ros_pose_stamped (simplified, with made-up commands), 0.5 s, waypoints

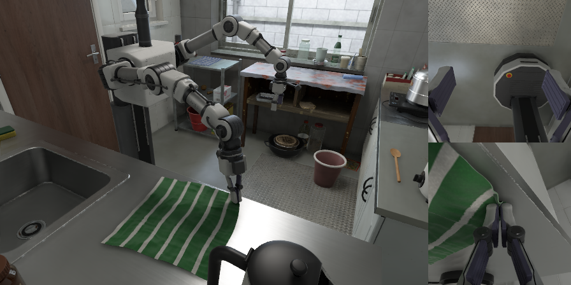R 777 -462 21, 24 -18 -95, 60 80 0, 2. L 680 248 46, 0 0 -100, 0 -100 0, 96. Camera 1020 -1051 582, -41 76 -50, 88 48 1
right_pose: {position: {x: 0.7774, y: -0.4616, z: 0.0209}, orientation: {x: 0.311, y: 0.938, z: -0.047, w: 0.144}}
right_gripper: {position: 0.0016}
left_pose: {position: {x: 0.6803, y: 0.2477, z: 0.0458}, orientation: {x: -1.000, y: 0.000, z: 0.001, w: 0.001}}
left_gripper: {position: 0.0960}

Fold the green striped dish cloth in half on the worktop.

right_pose: {position: {x: 0.7633, y: -0.4637, z: 0.0382}, orientation: {x: 0.401, y: 0.909, z: -0.021, w: 0.110}}
right_gripper: {position: 0.0000}
left_pose: {position: {x: 0.6801, y: 0.2479, z: 0.0457}, orientation: {x: -1.000, y: 0.000, z: 0.000, w: 0.000}}
